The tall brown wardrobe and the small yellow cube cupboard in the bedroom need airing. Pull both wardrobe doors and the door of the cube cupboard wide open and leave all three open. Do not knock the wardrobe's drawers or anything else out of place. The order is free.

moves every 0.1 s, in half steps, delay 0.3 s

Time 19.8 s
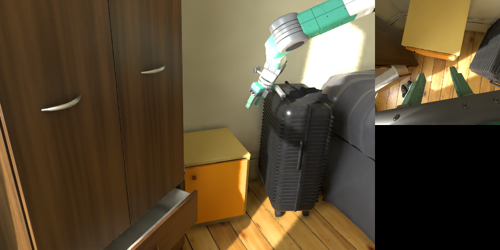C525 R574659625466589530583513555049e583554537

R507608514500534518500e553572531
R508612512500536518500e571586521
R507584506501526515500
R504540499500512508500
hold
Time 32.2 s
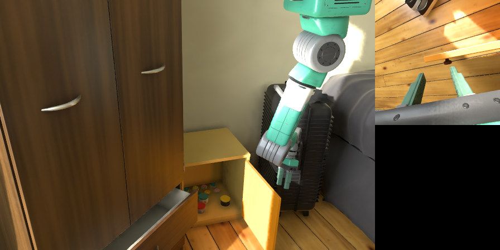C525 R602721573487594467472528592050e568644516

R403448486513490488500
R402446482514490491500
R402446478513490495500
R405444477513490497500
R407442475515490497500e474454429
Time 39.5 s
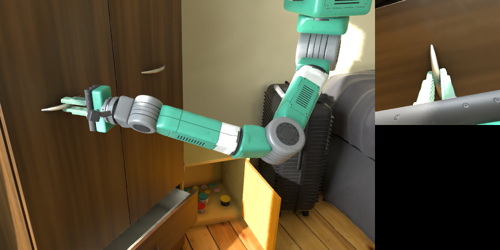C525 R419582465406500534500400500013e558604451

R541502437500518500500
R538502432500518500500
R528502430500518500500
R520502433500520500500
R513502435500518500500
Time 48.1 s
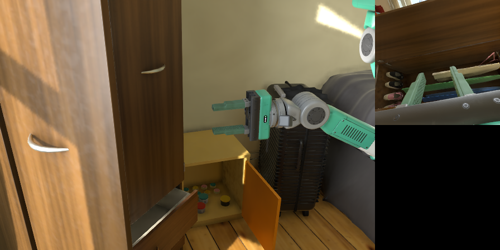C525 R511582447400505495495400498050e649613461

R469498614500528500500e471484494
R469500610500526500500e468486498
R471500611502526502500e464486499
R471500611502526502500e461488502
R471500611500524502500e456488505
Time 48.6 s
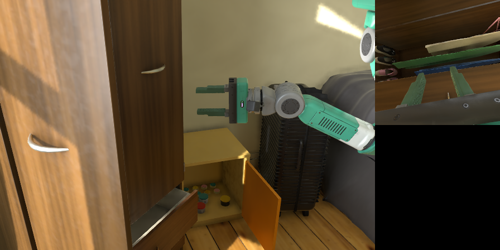C525 R504582474402506518494400498050e641610461

R472500609500524502500
R474500609499522504500
R474500609499520504500e447494518
R471500611499520504500e445490519
R468500608501518504500e440486523
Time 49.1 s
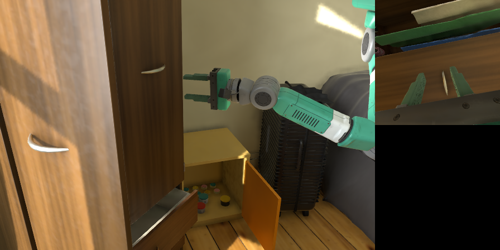C525 R496582503408504540496400499050e629608463

R465498603501516504500
R457500593500512502500
R449500579500508502500
R447500559
R453500539e453482529
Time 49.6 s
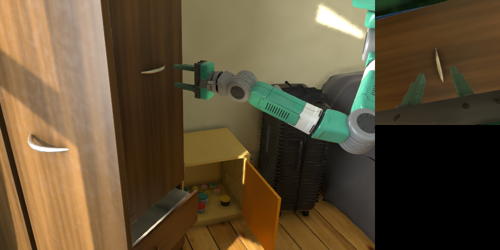C525 R488582532416500554499400500050e613605470

R458500528e458480524
R461500523e465482521
R475500513e479490514
hold
hold
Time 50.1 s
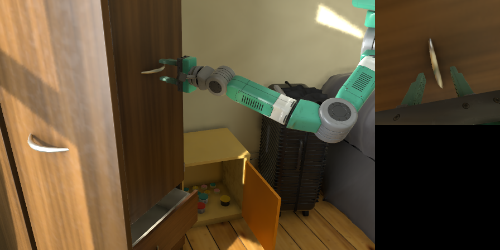C525 R474582546417500556500400500050e600600478

hold
hold
R500500500
R500500500500500500460
R500500500500500500460
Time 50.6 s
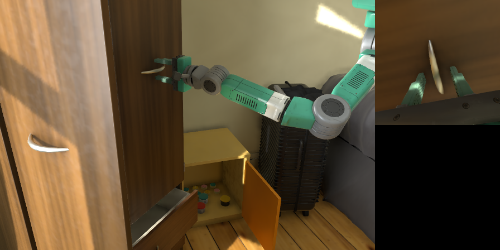C525 R473582546417500556500400500050e599599479

R500500500500500500461
hold
hold
hold
R507500497500498500500
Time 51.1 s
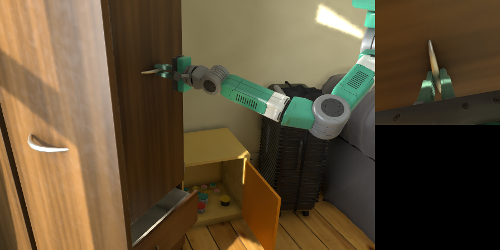C525 R473582546417500556500400500013e599599479

R518500493500494500500
R533500488500488500500
R546500485500486500500
R558500485502482500500
R564500488500478500500
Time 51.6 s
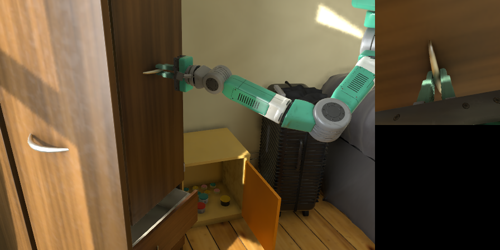C525 R476582545414501551500400501013e602606481

R567500493500476500500
R571500500500476502500e551570559
R572500507500474502500e548562565
R573500513500474500500e543556570
R571500521500476500500e539548571
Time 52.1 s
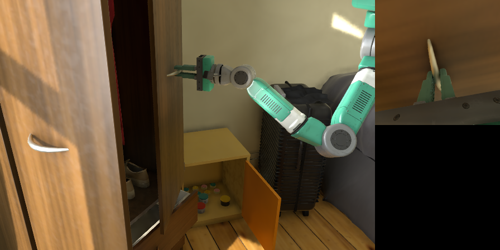C525 R496582541404500528500400500013e616629495

R568500528500476500500e535538568
R567500534500474500500e531530568
R565500542500476500500e525522560
R562500547500476500500e516516552
R557500552500476500500e503508544
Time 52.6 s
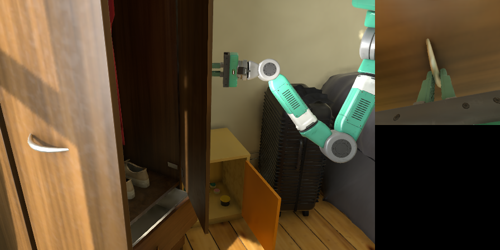C525 R513582545400500503500400500012e628642515

R550500557500476500500
R545500562500478500500
R537500561500480500500
R529500559498482500500
R518500544500488500500
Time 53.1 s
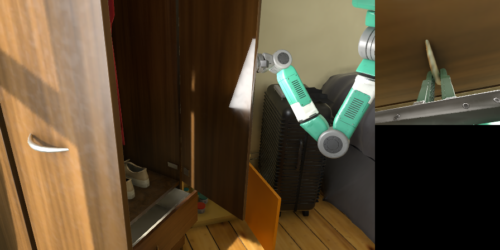C525 R529582557403501476500400500013e627644527

hold
R496500507500502500500
hold
hold
R495500505500500500540
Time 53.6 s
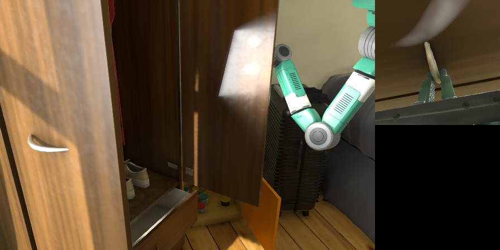C525 R534582566406500466500400500013e620641531

R495500503500500500540
R498500502500500500540
R502502500500502500522
hold
R500500502
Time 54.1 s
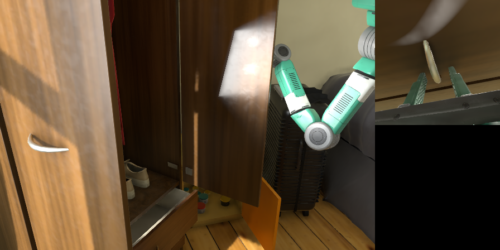C525 R533582566406500466500400500063e620641531

R512500513
R538500532
R561500549e500500522
R568500557e495498524
R568498555
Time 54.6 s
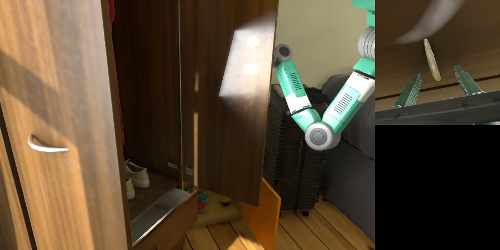C525 R537582569406500467500400500067e621641532

R568500555
R558500546
R530500524
hold
hold
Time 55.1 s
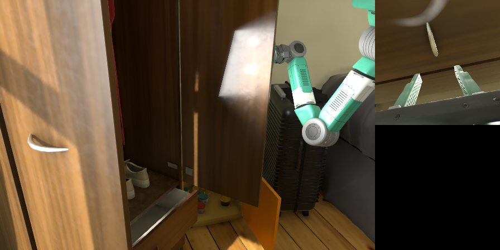C525 R555582583405500467500400500067e621641539

hold
hold
hold
R498500500
hold
hold
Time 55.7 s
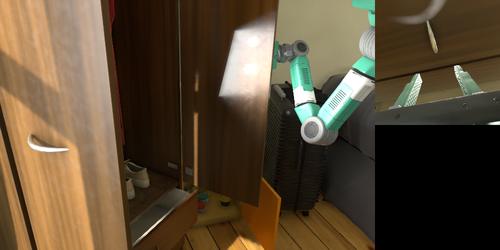C525 R555582584406500467500400500067e621641540

hold
hold
hold
hold
hold
hold
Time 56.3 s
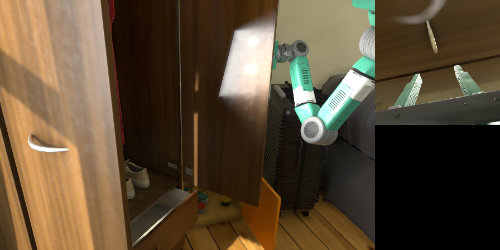C525 R555582584406500467500400500067e621641540

hold
hold
hold
hold
hold
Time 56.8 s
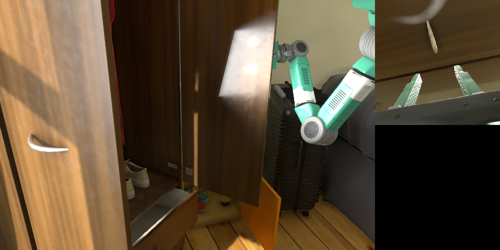C525 R555582584406500467500400500067e621641540

done
